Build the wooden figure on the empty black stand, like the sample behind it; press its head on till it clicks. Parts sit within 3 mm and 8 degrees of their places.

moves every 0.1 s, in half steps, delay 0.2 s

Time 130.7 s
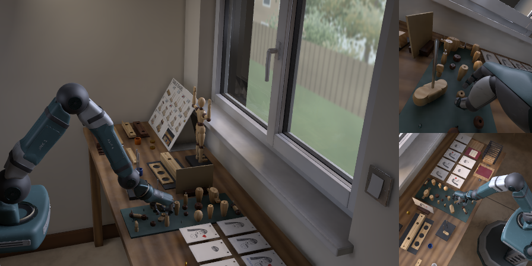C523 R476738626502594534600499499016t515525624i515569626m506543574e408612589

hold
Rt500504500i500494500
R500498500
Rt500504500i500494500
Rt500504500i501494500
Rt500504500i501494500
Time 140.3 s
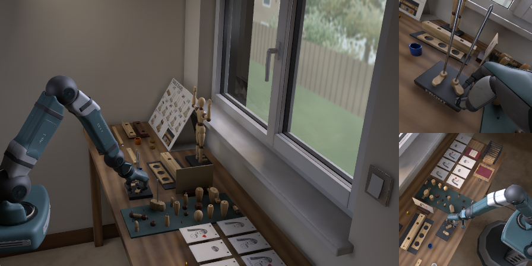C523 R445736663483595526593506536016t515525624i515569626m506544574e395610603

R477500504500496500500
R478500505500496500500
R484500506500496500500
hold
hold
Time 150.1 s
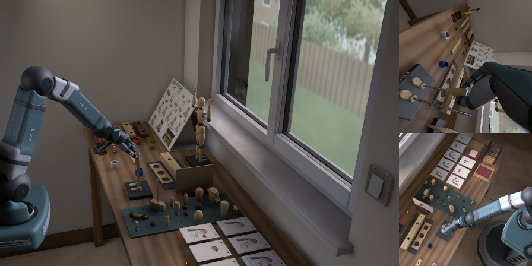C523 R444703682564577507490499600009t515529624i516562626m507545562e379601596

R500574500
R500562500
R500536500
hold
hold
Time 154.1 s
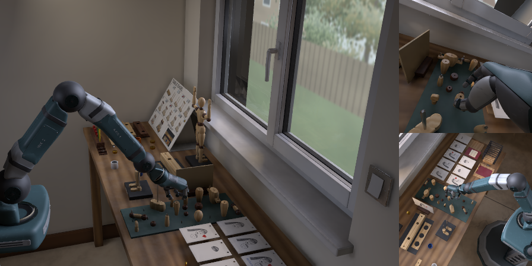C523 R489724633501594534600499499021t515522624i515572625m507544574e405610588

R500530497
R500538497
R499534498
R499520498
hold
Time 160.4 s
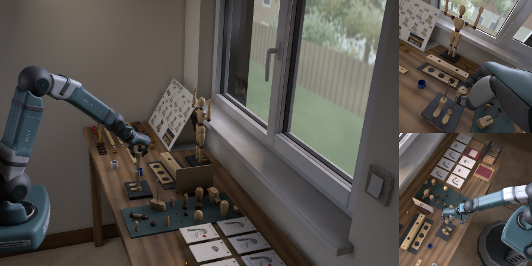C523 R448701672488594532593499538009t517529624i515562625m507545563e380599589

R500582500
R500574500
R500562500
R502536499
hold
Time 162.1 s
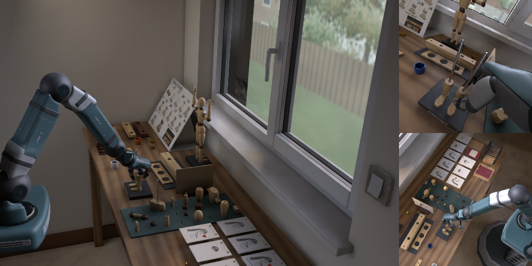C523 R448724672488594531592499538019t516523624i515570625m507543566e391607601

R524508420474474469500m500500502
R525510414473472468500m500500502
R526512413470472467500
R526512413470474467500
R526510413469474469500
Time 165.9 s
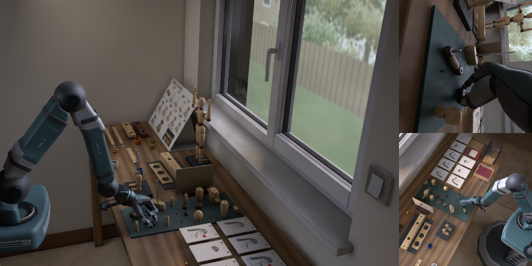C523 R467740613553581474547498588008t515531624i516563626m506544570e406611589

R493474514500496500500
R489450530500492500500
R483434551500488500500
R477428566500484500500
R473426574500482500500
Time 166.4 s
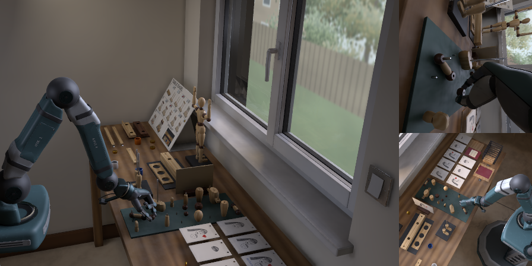C523 R466733617554581476543498590008t515531624i516563626m507544566e401607588

R473426577500480500500
R473426577500482500500
R473426577500482500500
R472428578500482500500
R470428580500482500500
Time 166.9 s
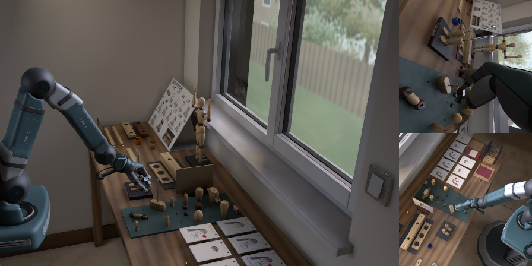C523 R459713636557581485528499596008t515531624i516563626m507544566e383599585

R470430580501482502500
R471432581501482502500
R468436584500482500500
R466442588502482499500
R466458593502482499500
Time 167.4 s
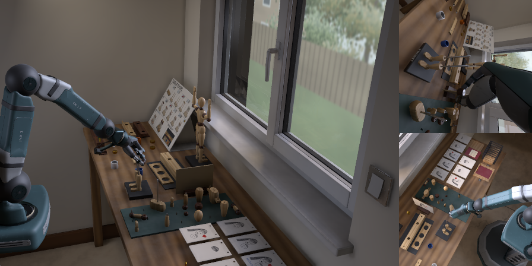C523 R453695657558581494512499599008t515531624i516563626m507544566e373596581

R467476595501482502500
R471500581500486500500
R478518558500490500500
R486516530
hold
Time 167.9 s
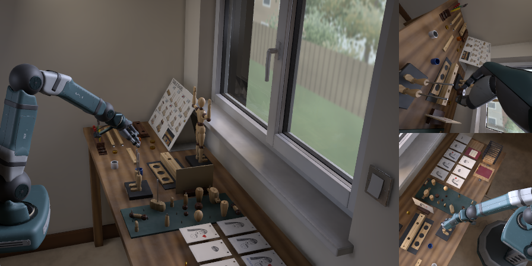C523 R445688679559581503497499600008t515531624i516563626m507544566e374598587

R496500501502500499500
hold
R498500501500500500500
hold
hold
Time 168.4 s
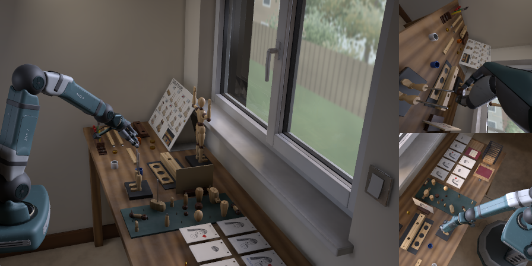C523 R444690681559581504496498600008t515531624i516563626m507544566e375598589

R500502500
R500506500
R502510499
R502512499
R500512500
R500510500
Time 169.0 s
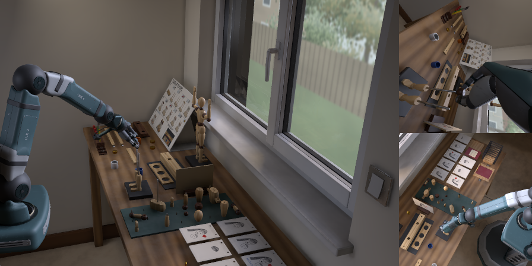C523 R444691681559581504496498600008t515531624i516563626m507544566e375599590

R500510500
R499510498
hold
R500502500
hold
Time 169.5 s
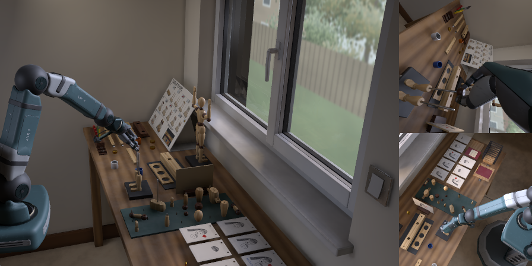C523 R444694681559581504496498600008t515531624i516563626m507544566e376599591

hold
R500520500
R500542500
R501558502
R500562500
R500564500
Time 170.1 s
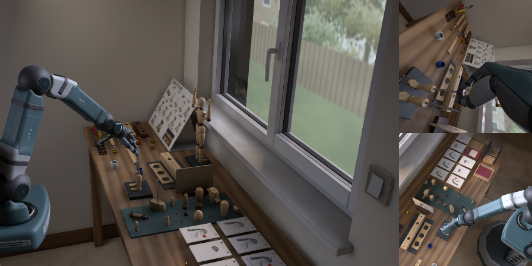C523 R444700682559581504496498600008t515530625i516563626m507544566e378600594

R500564500
R500560500
R500552500
R500532500
hold
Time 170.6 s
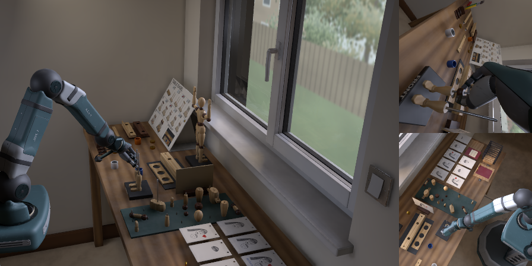C523 R444716681559581504496498600008t515530625i516563626m507544566e384605602

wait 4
Rt500503499i500497499
Rt500499500i500499500
R500498500t500498500i500502500
Rt500496500i500504500
Rt500494500i500507500m500500502
R499494498m500500505
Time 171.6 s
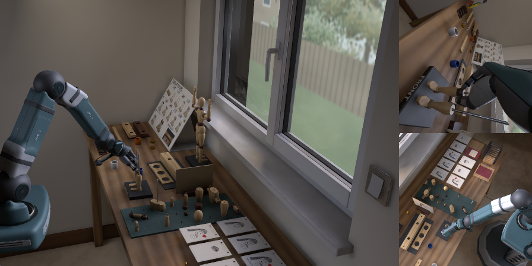C523 R444719681559581504496498600010t515529625i516563626m507544566e385607604

R489472499500498500500t500497500i500503500
R479446499m500500505
R483418501503502503500m500500502
R501406504505508509500m500500502
R540416511508522516500t500501500m500500502
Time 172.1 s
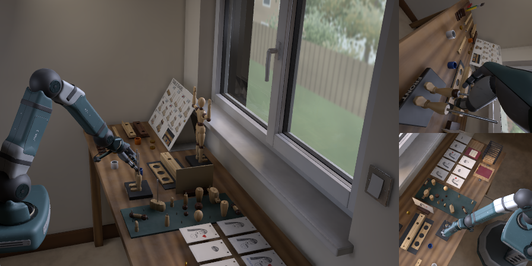C523 R442713681559581505495498600018t515523625i516570626m507543571e382604601

R574436514512534524500
R589462507515540527500
R589480494516542526500
R580500477516542526500
R573514465518544524500
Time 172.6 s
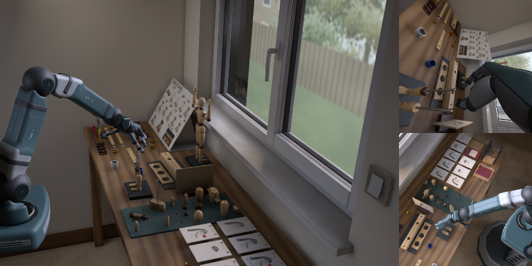C523 R451695684548588501513492599018t515524625i516570626m507543574e381602595

R567524455518544524500
R563530450519544523500
R559536446519544523500
R554542442518544522500
R551544439519544520500
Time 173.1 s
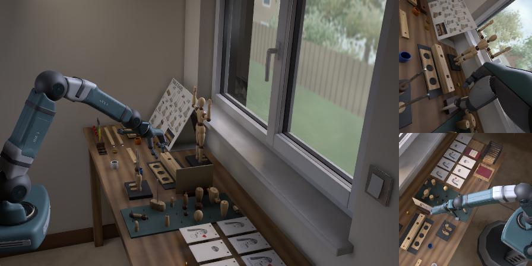C523 R470699675524597502556485581017t515524625i516570626m507543574e390605597

R551546437519544520500
R551546437521544519500
R550546438521544519500
R548546436521544519500
R550548435520544517500
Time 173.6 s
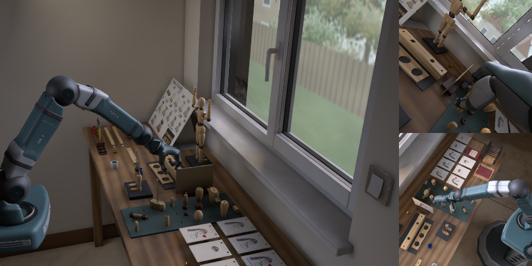C523 R483710661507599514586487549017t515524625i516570626m507543574e399609596

R550552435521544516500
R545556439520542515500
R531560456513528510500
R516560476507514505500
R505540491
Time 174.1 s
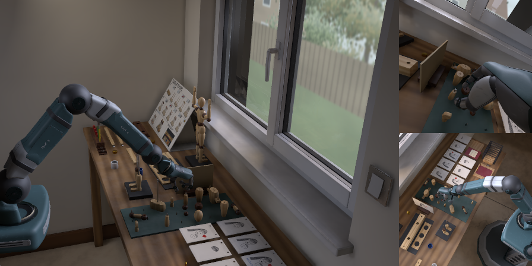C523 R494723646500595531599496510017t515524625i516570626m507543574e409615594

R502516496
R500502497500500500500
hold
R502502499
R500514497
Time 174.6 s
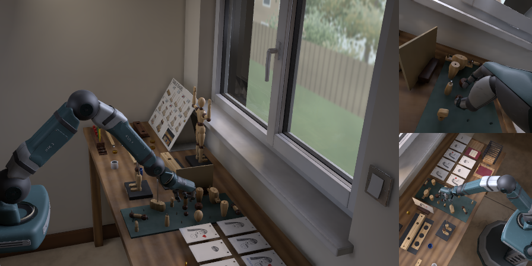C523 R496732643500594534600498504017t515524625i516570626m507543574e414619595

R500528497
R500536497
R502532499
R499520498
hold
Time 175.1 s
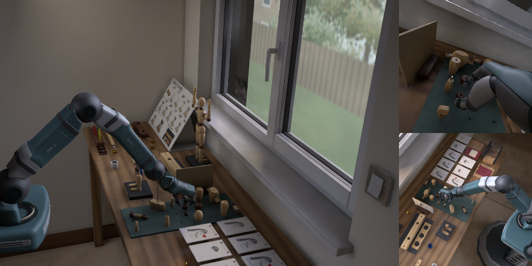C523 R497737643500594534600499503017t515524625i516570626m507543574e416622595

hold
hold
Rt500505500i499494500
hold
Rt500505500i500494500
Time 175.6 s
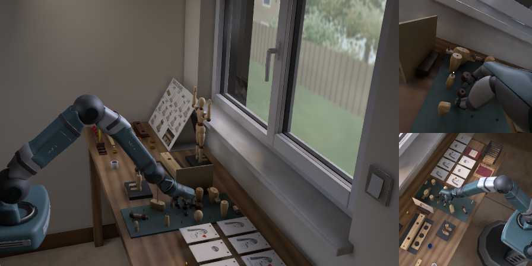C523 R497739642500594534600498503017t515524625i516570626m507543574e418623596

Rt500505500i501493500
Rt500505500i501494500
Rt500502499i500497499
Rt501505498i501494498m500500497
hold
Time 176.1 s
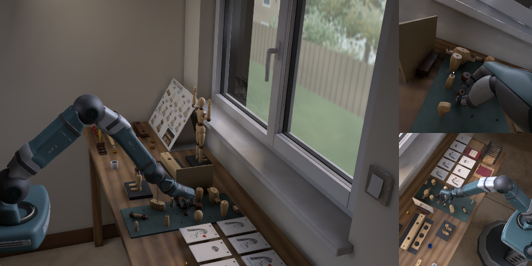C523 R497739642500594534600498503008t515530625i515563626m507543574e418623596

Rt500508498i501493498m500500497
Rm500500497
hold
Rm500500497
hold
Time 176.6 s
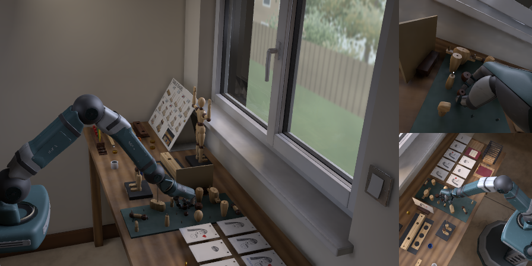C523 R496739642500594534600498503008t515530624i515562626m507544570e418623596

R500496500t501507499m500500497
R497472503
R488444507
R469426518502494499500
R449426532500490500500
R434430542500486500500
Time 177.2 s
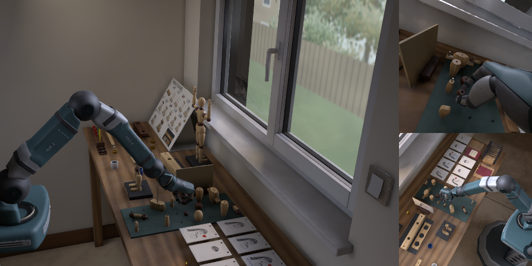C523 R495732643500594534600498504008t515530625i515562626m507544566e415620595

R429434543500486500500
R428434545500486500500
R428434547500486503500
R428434547498484501500
R428436547500484500500
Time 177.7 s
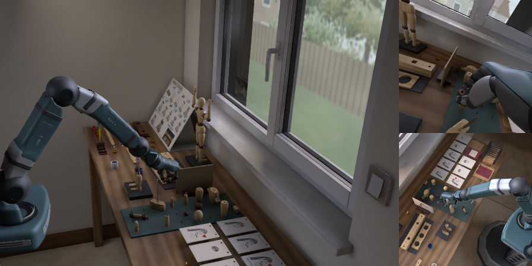C523 R478714654497594534599498516008t515530625i515562626m507544566e399608593

R428436547500484500500
R428436547501484502500
R428434547501484502500
R429438546500484500500
R441460539498486501500
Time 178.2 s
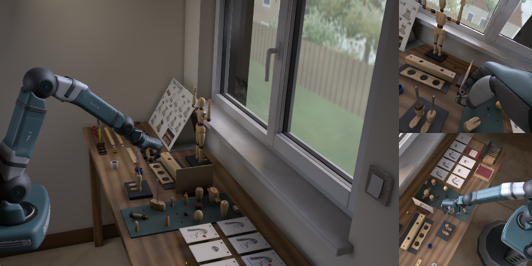C523 R459697665492594533595498530008t515530625i515562626m507544566e384600588

R456484529498490501500
R476496518
hold
R497500503
R498502501500500500500
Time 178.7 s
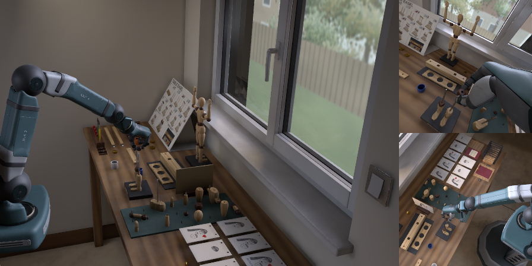C523 R448690672488594532592498538008t515530625i515562626m507544566e376598585

hold
R498504501
R500508500
R499512498
R499512498
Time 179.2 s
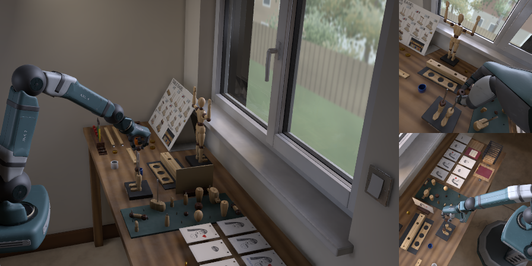C523 R448690672488594532592498539008t515530625i515562626m507544566e376598586

R500512500
R500512500
R500510500
hold
hold
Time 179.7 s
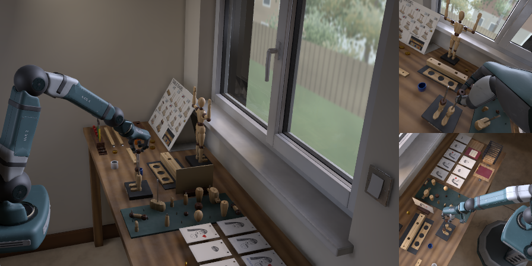C523 R448693672488594532592499539008t515530625i515562626m507544566e378598587

hold
R502522499
R502544499
R503558500
R500560500
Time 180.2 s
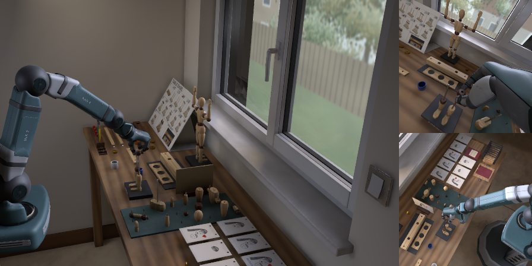C523 R448695672488594532592498538008t515530625i515562626m507544566e378599587

R500564500
R500564500
R500560500
R500552500
R500532500
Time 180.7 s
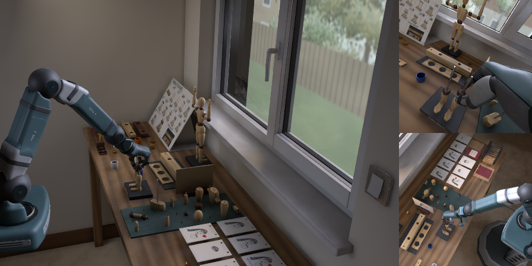C523 R448713672488594532592499538008t515530625i515562626m507544566e385603595

hold
hold
hold
Rt501505499i501495499
Rt500502500i500498500
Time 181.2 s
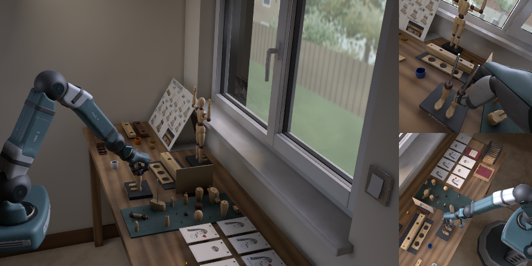C523 R448718672488594532592499538008t515530625i515562626m507544566e388605598

Rt500499500i500501500
R500498500t500497500i500503500
Rt500495500i500505500
R503498495t500487499i500513499m500500502
R518494475500506500500t500490499
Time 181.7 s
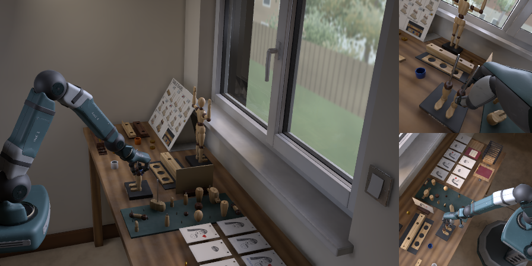C523 R448718672488594532592499538010t515528625i515563626m507544566e388605598

R536490452500512500500t500494500i500507500m499500506
R565494446500516500500t500499500i500502500m499500506
R590502451497518500500
R603508458497518500500
R606508459497516500500m500500501
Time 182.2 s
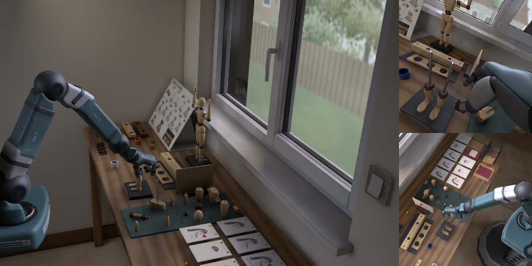C523 R457717663491594533595498530027t515517625i515576625m506543573e389604595

R606506456497516500500
R608506454499516498500
R606506456499514498500
R606506456497514497500
R606506456497512500500
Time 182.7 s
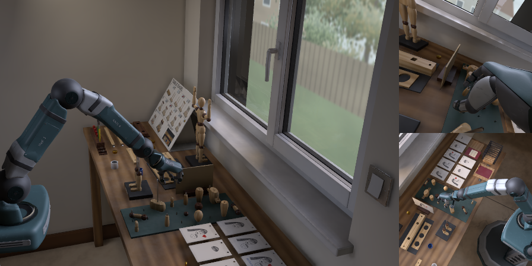C523 R485719653496595531599499515027t515518624i515576625m506543574e402610595

R605506454497512500500
R603506455499512498500
R605506457499512498500
R605506457497510500500
R602506457497510500500
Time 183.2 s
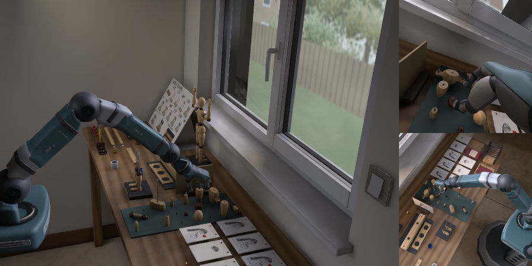C523 R512720643499596529600499504027t515518624i515576625m506543574e416620593

R589506463499508498500
R569504471499506498500
R540502482
R516500492
hold
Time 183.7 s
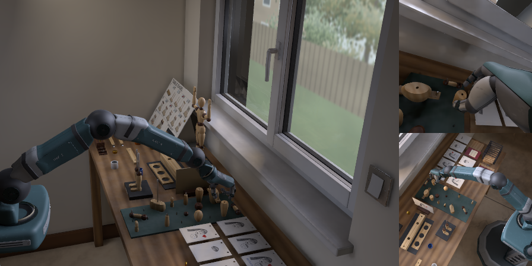C523 R534722634501596527600500497027t515518624i515576625m506543574e428634591

hold
R499516498
R497530497
R499538498
R499534498
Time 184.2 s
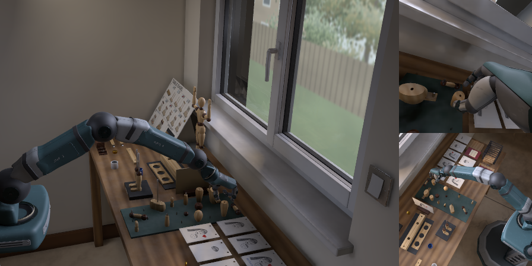C523 R535724633501596527600499497027t515518624i515576625m506543574e430636591

R500520500
hold
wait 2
Rt500505500i500496500
hold
Rt500505500i500496500
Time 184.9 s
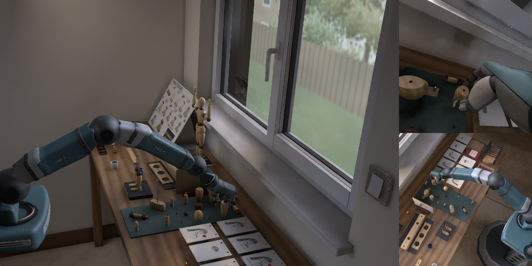C523 R535730633501596527600499497027t515518624i515576625m506543574e431639592

Rt500504500i500496500
Rt500504500i500496500
Rt500504500i500496500
Rt500505500i500496500
Rt500502499i500498499
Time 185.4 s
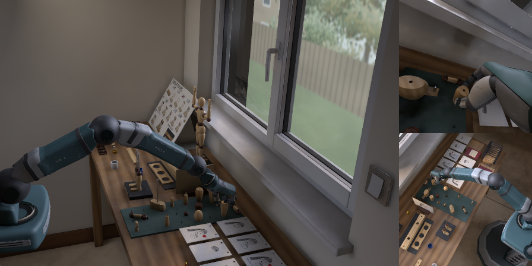C523 R535730633501596527600499497017t515524625i516570625m506543574e431639592

Rt500507498i500493498m500500498
Rt500511497i501488497m500500497
Rt501512497m500500497
Rt501512497i502488497m500500497
Rm500500497
Rt501512497m500500497
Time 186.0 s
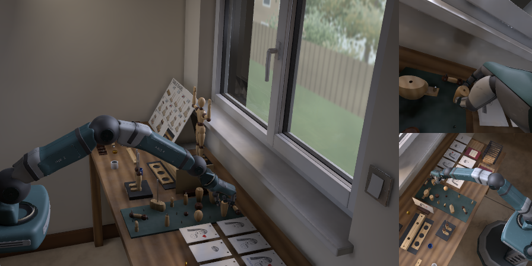C523 R535730633501596527600499497014t515526624i515568625m506543571e431639592

Rm500500497
R500482500
R500452500m500500497
R479434509500498500500
R445436528500494500500m500500497
